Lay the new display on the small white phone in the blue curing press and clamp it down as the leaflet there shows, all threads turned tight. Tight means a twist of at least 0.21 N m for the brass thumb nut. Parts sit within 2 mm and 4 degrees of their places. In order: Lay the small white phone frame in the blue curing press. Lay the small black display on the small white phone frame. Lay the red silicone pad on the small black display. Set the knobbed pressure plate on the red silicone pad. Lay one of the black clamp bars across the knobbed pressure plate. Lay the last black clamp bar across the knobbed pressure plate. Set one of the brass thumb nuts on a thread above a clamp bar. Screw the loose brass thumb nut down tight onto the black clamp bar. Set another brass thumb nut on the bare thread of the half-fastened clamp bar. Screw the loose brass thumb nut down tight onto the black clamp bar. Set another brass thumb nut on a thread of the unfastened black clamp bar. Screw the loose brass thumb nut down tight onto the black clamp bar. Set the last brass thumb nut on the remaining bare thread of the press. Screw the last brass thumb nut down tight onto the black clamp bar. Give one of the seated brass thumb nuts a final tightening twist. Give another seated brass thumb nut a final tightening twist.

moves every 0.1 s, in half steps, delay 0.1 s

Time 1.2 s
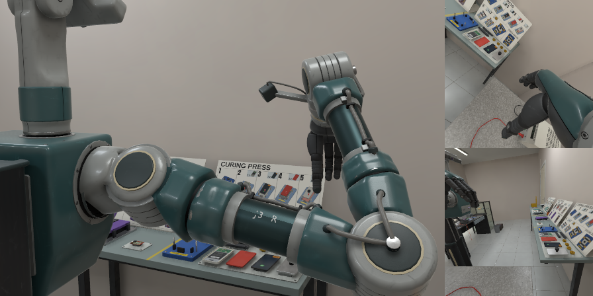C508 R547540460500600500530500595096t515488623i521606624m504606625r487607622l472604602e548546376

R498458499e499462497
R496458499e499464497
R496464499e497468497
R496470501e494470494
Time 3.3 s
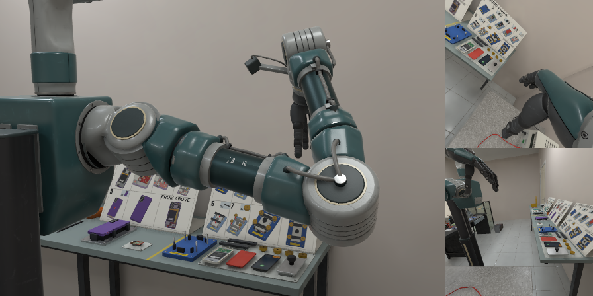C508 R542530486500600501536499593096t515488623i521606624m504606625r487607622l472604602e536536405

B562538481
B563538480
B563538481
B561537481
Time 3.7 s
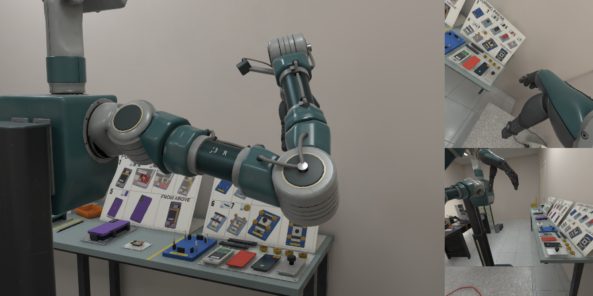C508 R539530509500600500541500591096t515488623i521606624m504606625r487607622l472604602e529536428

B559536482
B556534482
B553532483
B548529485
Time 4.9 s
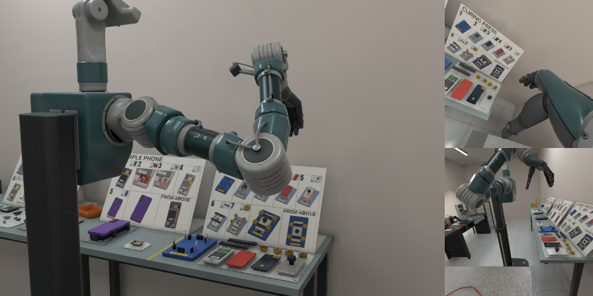C508 R538530550500600500550500587096t515488623i521606624m504606625r487607622l472604602e520536467

B501500500
Ri501500500r500494501l500499500
Ri502500500m501500500r500467498l502482507
Rm502500500r502439474l505451500
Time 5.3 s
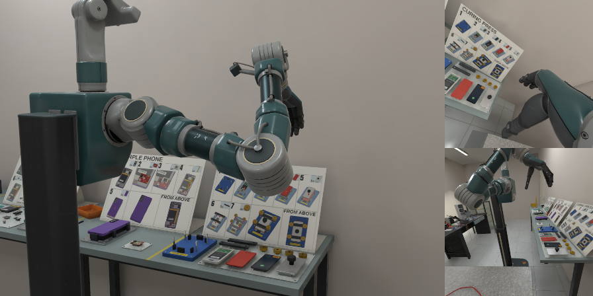C508 R538530549500600500550500587096t515488623i522605624m504606625r487602622l472603603e520536467

Ri502500500m502500500r502446453l507438474
Rr504471452l505457454
Rr502493474l503486462
Rr500499492l501500481
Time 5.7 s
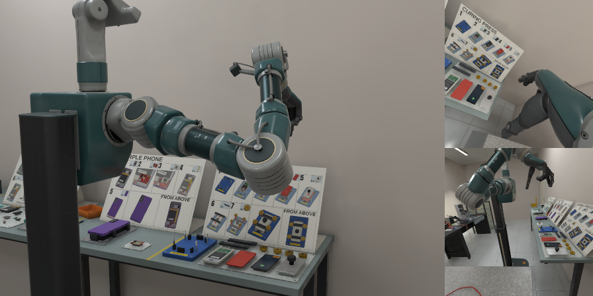C508 R538530549500600500550500587096t515488623i524605624m506606625r490540574l478538571e520536467

Rr500500494l501501493
hold
R495502503500498500500r500500498
R494504504500496500500r500500499
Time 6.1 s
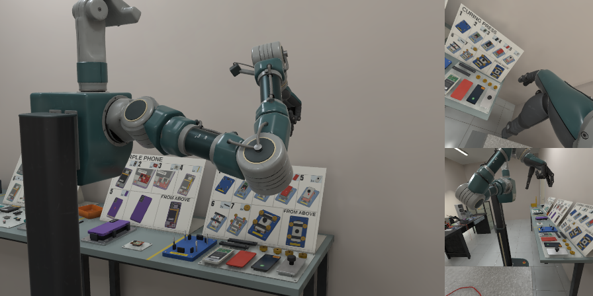C508 R538530549500600500550500587096t515488623i524605624m506606625r490540566l479539560e520536467

R496508507497494501500
R494512511497490501500e501510503
R491518516497486501500e502514507
R489522520497484501500e503514509
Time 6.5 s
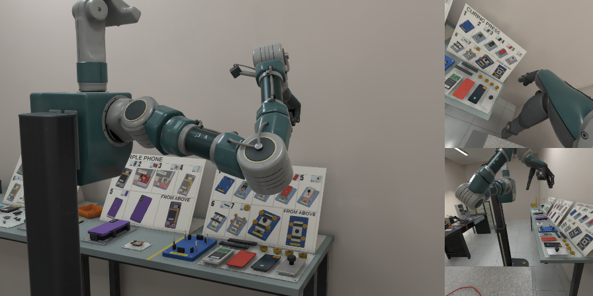C508 R537532551499600499545501589096t515488623i524605624m506606625r490540566l479539560e520537468

R487526521497480501500e503514511
R486530523497478503500e503516509
R483532526497474503500e505516512
R480536529497472503500e506516514
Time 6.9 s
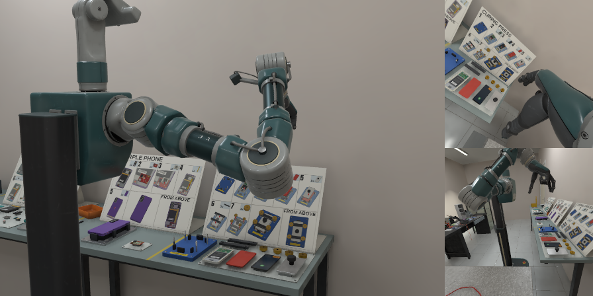C508 R535538555498600497532504595096t515488623i524605624m506606625r490540566l479539560e522539470

R477538532497470501500e507518519
R474540536499468502500e507520519
R471542537499464502500e507518519
R469544538499464502500e508518521
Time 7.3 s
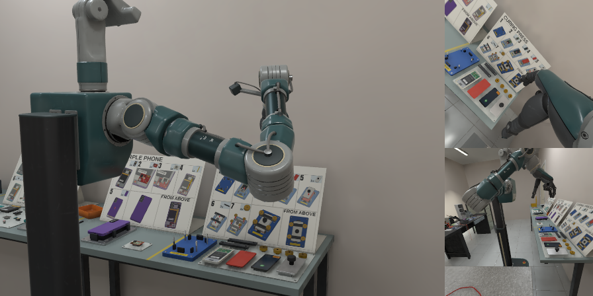C508 R531546562497600494510506599096t515488623i524605624m506606625r490540566l479539560e524541474

R467544538499462502500e509518524
R462544538501462503500e508520526
R461544538501460503500e508518526
R457544536501460503500e508520526
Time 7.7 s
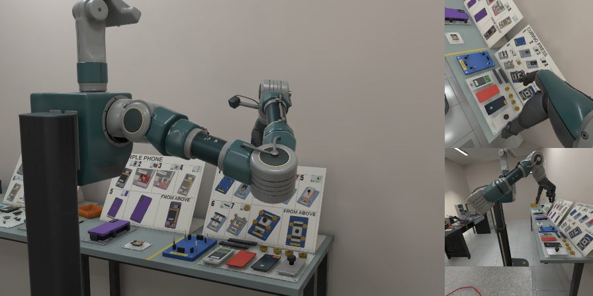C508 R525555570498600493484507598096t515488623i524605624m506606625r490540566l479539560e526543479

R455544536504460501500e509514530
R453544535504460501500e510512528
R454544531504460501500
R455542530503462503500e508514526
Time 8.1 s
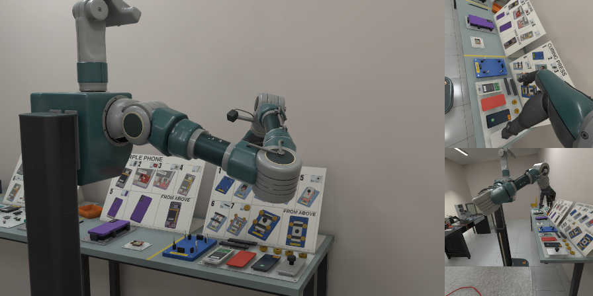C508 R516564577499600493456506590096t515488623i524605624m506606625r490540566l479539560e528545485

R453542527504464501500e508506526
R455540523504466501500e510500522
R456538519504466501500e510496520
R459536516504468501500e510492520
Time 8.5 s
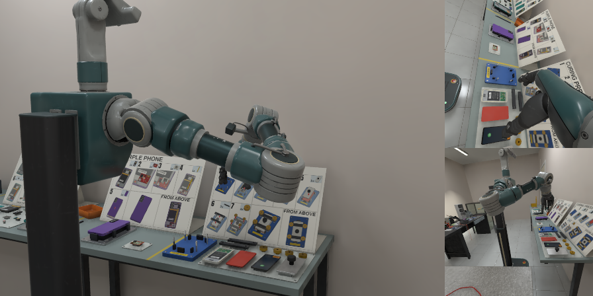C508 R508573582500600495435504576096t515488623i524605624m506606625r490540566l479539560e530546491

R462534513504470501500e509492518
R463532509504472501500e508492515
R467530506504474501500e506492513
R469528505504476501500e506490513
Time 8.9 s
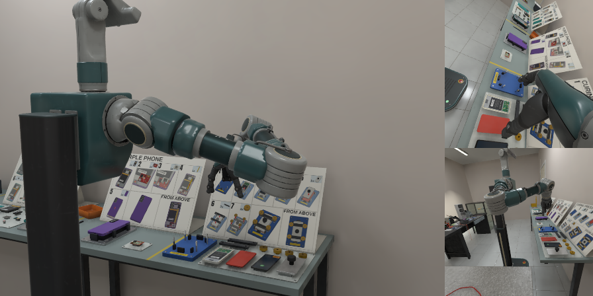C508 R501580585500600497421502561096t515488623i524605624m506606625r490540566l479539560e532545496

R473526504504480501500e507488511
R477522501503482499500e506492508
R481520500503484499500e506490508
R482516498502486501500e504492508
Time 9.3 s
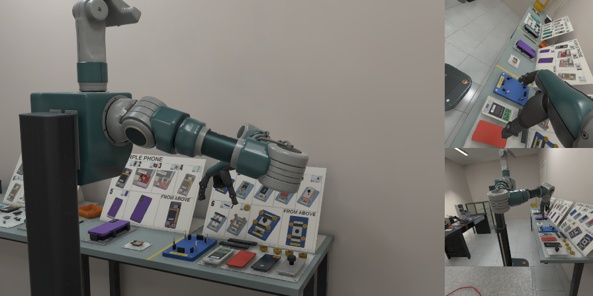C508 R496585586500600499413501549096t515488623i524605624m506606625r490540566l479539560e533543498

R485514500500490500500e504492506
R488510498500494500500
R492506499502496501500
R494504498502496501500
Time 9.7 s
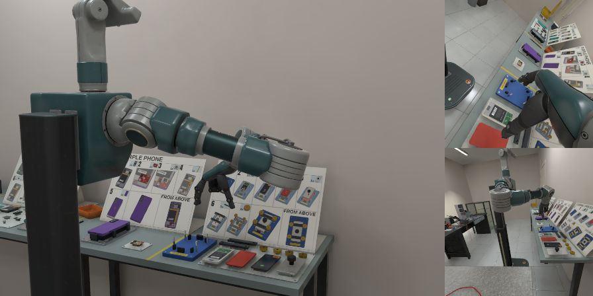C508 R494588586500600500410500543096t515488623i524605624m506606625r490540566l479539560e534543499

hold
hold
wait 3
R494498498
R492498498
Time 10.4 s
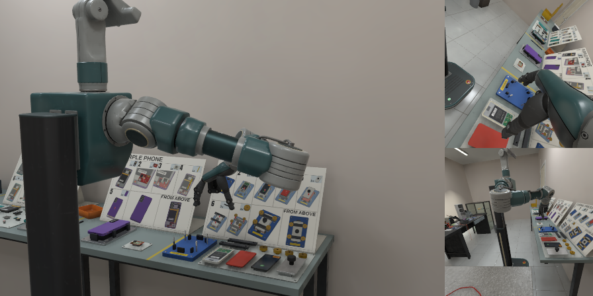C508 R494588585500600500409500542096t515488623i524605624m506606625r490540566l479539560e534543499

hold
hold
hold
R497508503t500505501i500491501m500494500
R500518506t500511501i500486501m500489500
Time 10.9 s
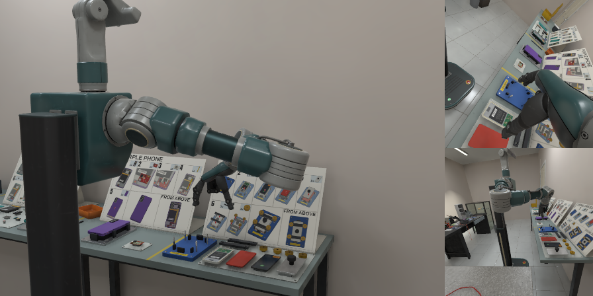C508 R493588585500600500409500542096t515488623i524605624m506606625r490540566l479539560e534543500

R503538511500502500500t500511501i500487500m500488500
R505556516t500513500i500490500m500488500
R505578523498502499500t500507500i500495500m500490500
R507590525499504497500t500505500i500496500m500495500
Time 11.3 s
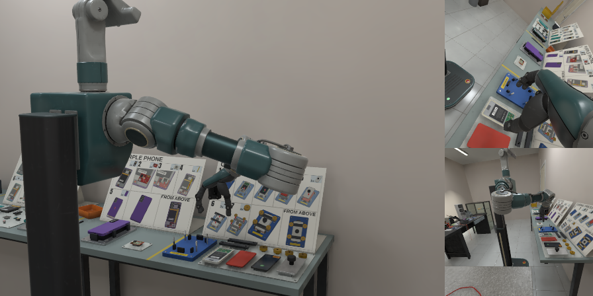C508 R495597588499600500410500543072t515503624i524588625m506591625r490540566l479539560e533548502

R508596528501504498500t500504500m500499500e488538524
R508596526t500511500i499495500m500497500r500500498l500500499
R508586521t500502500i500499500m500499500r500501500l500499500
R502572513501502498500i500501500m500499500r500500501l500500501
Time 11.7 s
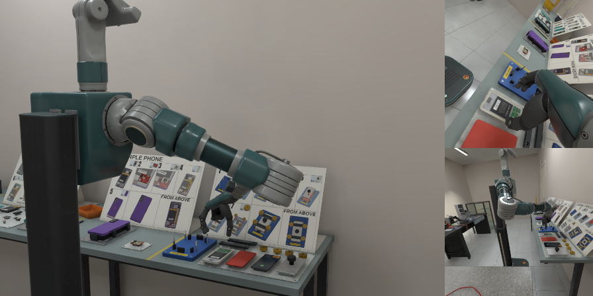C508 R497617594500600499410500544059t515511624i523584625m506586625r490540565l479539559e530557508

R500548506r500500501l500500501
R497530501
hold
hold
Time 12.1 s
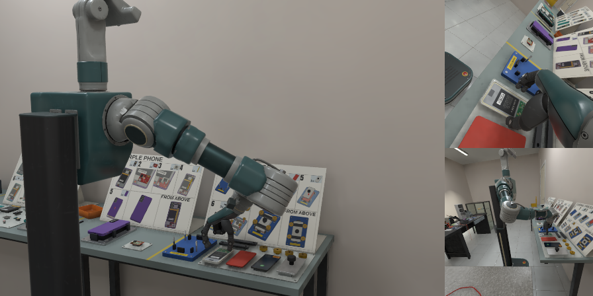C508 R497626595500600499411501545063t515508624i524586625m506586625r490540566l479539560e528560509

R498498499
R498500499500500500500
hold
hold
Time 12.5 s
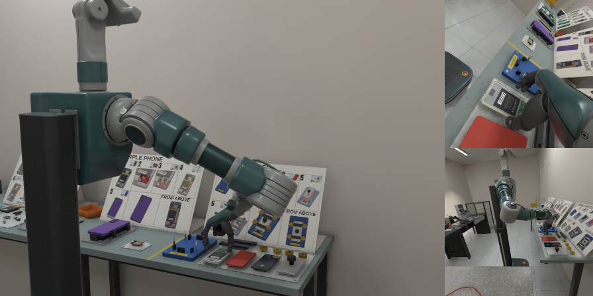C508 R498627595500600500411500545063t515508624i524586625m506586625r490540566l479539560e528560509

R499508497
R499516496
R497522495
R496520499502498501500
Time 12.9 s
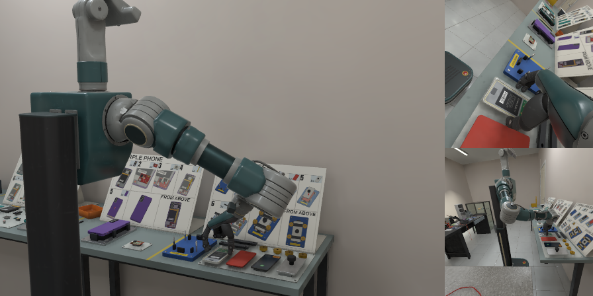C508 R498629595500600499411500545063t515508624i524586625m506586625r490540566l479539560e528561509

R496514499
R498506499500500500500
hold
hold
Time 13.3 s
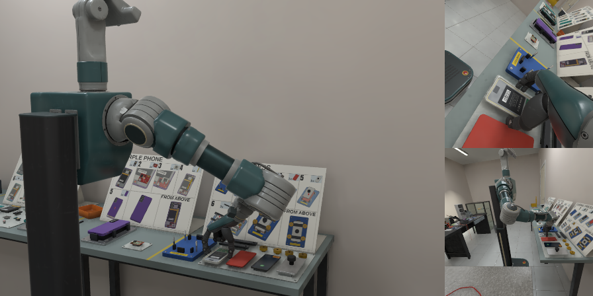C508 R498631595500600500411500545063t515508624i524586625m506586625r490540566l479539560e527562509

Rt500503500i500497500m500497500
Rt500505500i500495500m500495500
Rt500505500i500495500m500495500
Rt500505500i500495500m500495500
Rt500503500i500499500m500499500
Rt500509499i500497500m500497499r500500498l500500498
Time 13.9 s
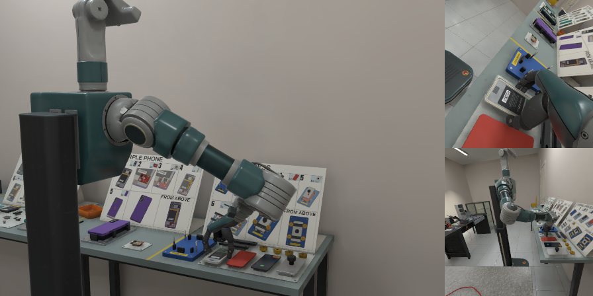C508 R498631595500600500411500545056t515511624i524582625m506582625r490540566l479539560e527562509

Rt501515499i499494500m500495499r500500497l501500497
Rt501515499m500494499r500500497
R496496499t501515498i499491499m500492498r500500497l501501497
R496490501r500500497
R497478501r500500497l500500498
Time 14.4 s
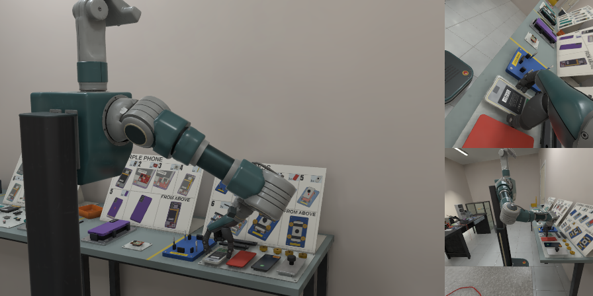C508 R498631595500600500411500545054t515512624i523581625m506581625r490540562l479540556e527562509

R497458501m500493499r500500497l500500498
R495442503
R477440520r500501497l500501498
R455452540
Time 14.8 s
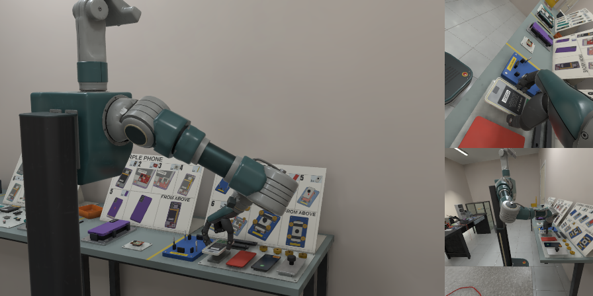C508 R496621596500600500411500545054t515512624i523581625m506581625r490540559l479540553e529559509

R435472559500498500500
R425488568r499501499l500501498e487528574
R423498570500498500500
R426504567500498500500
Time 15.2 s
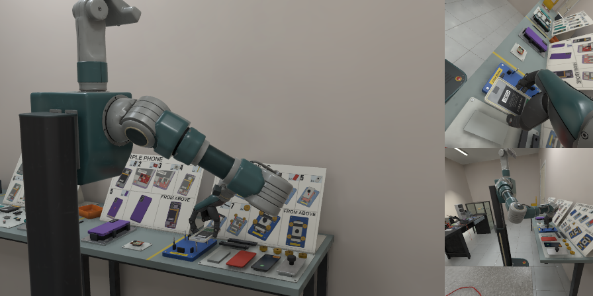C508 R483618609500600500410500544054t515512624i523581625m506581625r490541557l478541551e526564523

R442518551r500501499
R457530535
R478532516
R490524505
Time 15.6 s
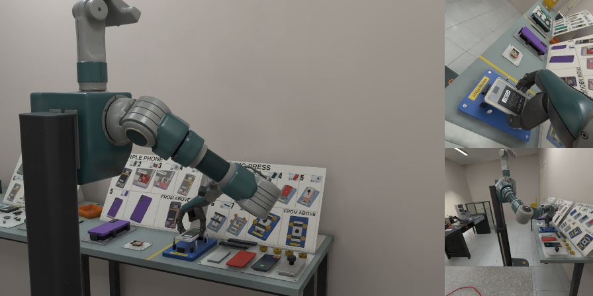C508 R474623617500600499410500543054t515512624i523581625m506581625r490542556l478542551e521570533

R498514499
hold
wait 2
R496502499500498500500
R494506498497498501500
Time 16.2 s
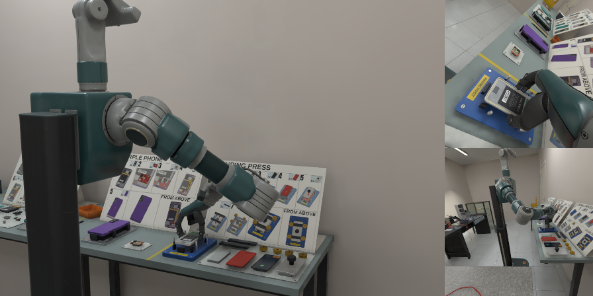C508 R474625617500600500410500543054t515512624i523581625m506581625r490542556l478542551e521571533

R494516498
R496522499
R498522499
R498516499
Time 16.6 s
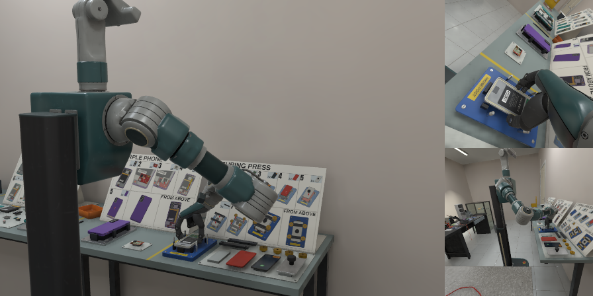C508 R474628617499600498409500542054t515512624i523581625m506581625r490542556l478542551e519572533

hold
hold
hold
R498500499t500508500i500497500m500497500
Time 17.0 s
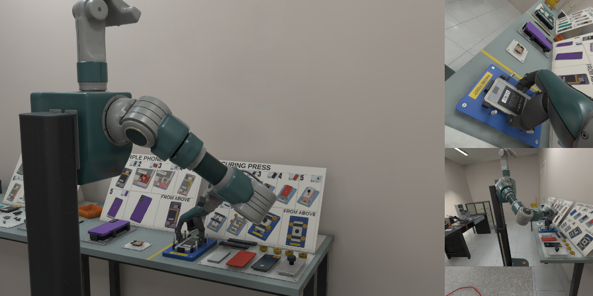C508 R474630617499600498409500543054t515512624i523581625m506581625r490542556l478542551e519572533

Rt499500500i500499500m500499500
Rt500499500i500501500m500501500
Rt500499500i500502500m500502500
Rt500499500i500503500m500503500
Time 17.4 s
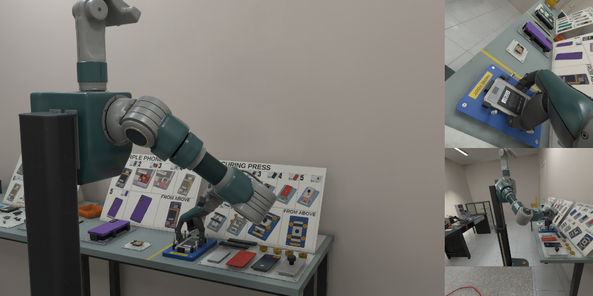C508 R474630617499600499409500543057t515509624i524582625m506582625r490542556l478542551e519572533

Rt500498500i500503500m500503500
Rm500503500
Rm500503500
R496494499
R496484499
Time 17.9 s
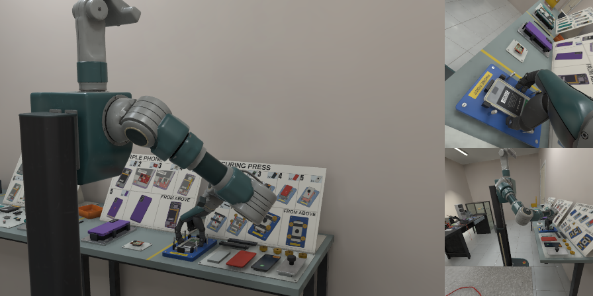C508 R474630617499600499409500543063t515508624i524585625m506586625r490542556l478542551e519572533

R501466498m500499500r500499502l500499501
R506444496r500499504l500499503
R524442483l501497504
R553460465500502500500t500501500r500499506l501499505
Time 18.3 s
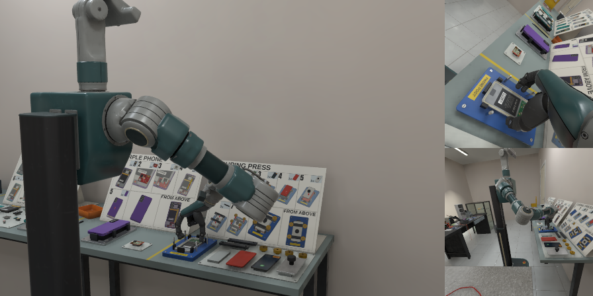C508 R475622616499600499409500542063t515508624i524585625m506585625r490541559l478540553e522569531

R579480450
R592492443500502500500r500499504l500500503
R592498442500502500500r500500502
R594500444r500500502l500500502e522462438
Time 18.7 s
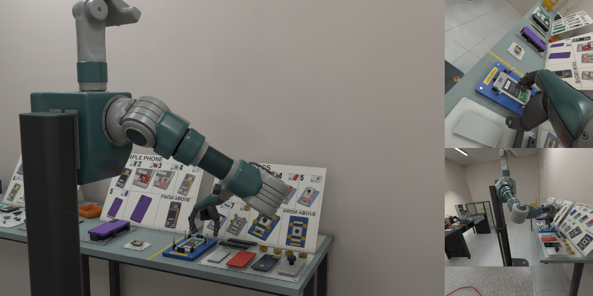C508 R491618607499600499410500544062t515508624i524585625m506585625r490540564l479539558e528562518

R592502443500502500500e518460443
R594500442501504498500
R594500442
R594500442
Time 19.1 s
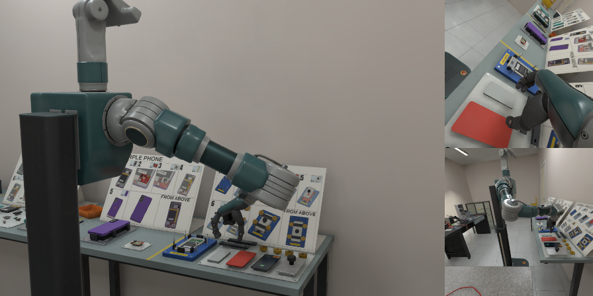C508 R511618595500600500411500546062t515508624i524585625m506585625r490540566l478539559e531554507

R592502443500502500500
R589506445
R572522454501502498500
R545540470
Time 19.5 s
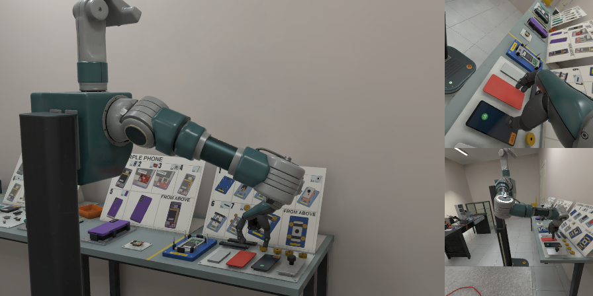C508 R530619584499600501412499547062t515508624i524585625m506585625r490540566l478539559e531550500

R519548485
R506538496
R498524499
hold
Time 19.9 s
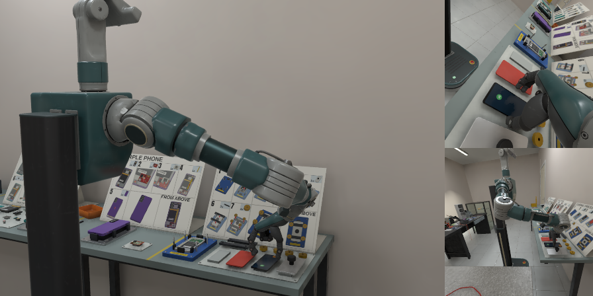C508 R534627582500600501412499547062t515508624i524585625m506585625r490540566l478539559e530554502

hold
hold
R499506497498502499500t500502500i500498500m500498500
R499514497t500505500
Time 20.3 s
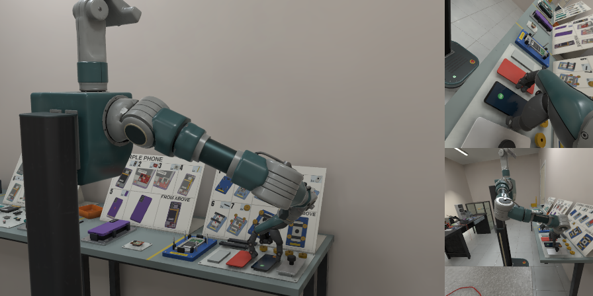C508 R534629581500600500412500547061t515509624i524585625m506585625r490540566l478539559e530554502

R498518499t500502500
R497516501
R498510499
hold
